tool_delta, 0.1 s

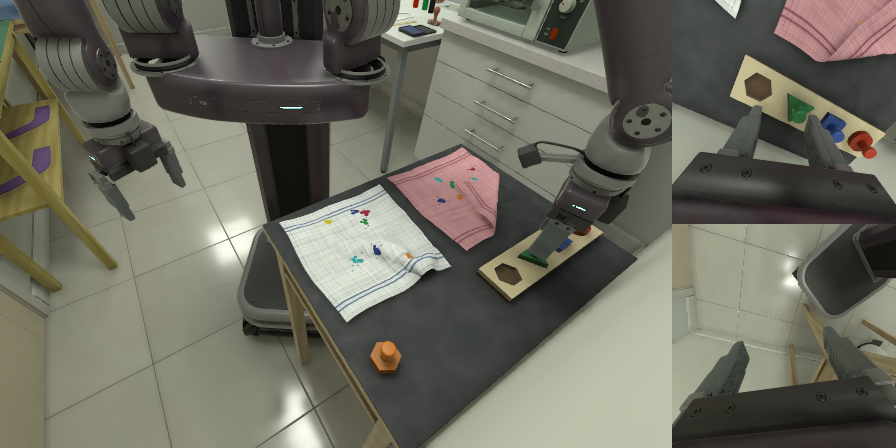R -322 384 412, 0 100 -1, 55 1 84, 94. L 351 388 324, -1 100 1, 64 0 77, 55. Base. Camera 1256, 1 74 67, 100 -2 0

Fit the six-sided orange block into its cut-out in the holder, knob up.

R500500500500500500500 L516451501501501501500 B500500500
